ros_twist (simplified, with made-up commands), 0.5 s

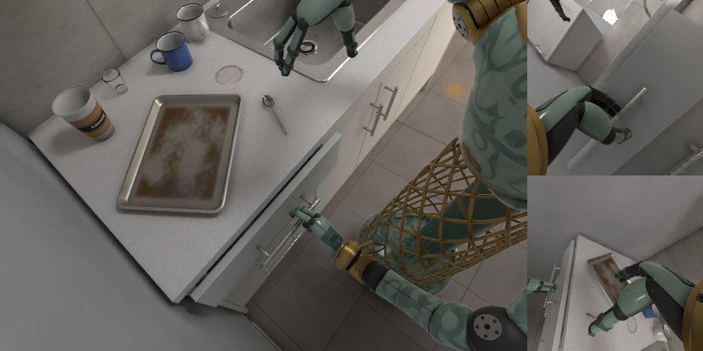R 385 -116 1159, 0 0 -100, 100 0 0, 81, tips 13 -10 103, 18 89 104, 3 89 105. L 440 -16 803, 48 -62 -61, -37 49 -79, 34, tips 13 -16 104, 18 -62 105, 4 -63 105. Camera 495 209 1442, 1 -49 -87, -97 20 -12

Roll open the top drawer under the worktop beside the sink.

right_twist: {linear: {x: 0.000, y: 0.000, z: 0.000}, angular: {x: 0.00, y: 0.00, z: 0.00}}
right_gripper: {position: 0.043}
right_thumb: {thumb_x: 0.000, thumb_y: 0.044, thumb_z: 0.003}
right_index: {index_x: 0.000, index_y: -0.046, index_z: 0.003}
right_middle: {middle_x: 0.000, middle_y: -0.044, middle_z: 0.000}
left_twist: {linear: {x: 0.003, y: -0.004, z: -0.012}, angular: {x: 0.00, y: 0.00, z: 0.00}}
left_gripper: {position: 0.018}
left_thumb: {thumb_x: 0.000, thumb_y: -0.015, thumb_z: 0.000}
left_index: {index_x: 0.000, index_y: 0.015, index_z: 0.000}
left_middle: {middle_x: 0.000, middle_y: 0.015, middle_z: 0.000}
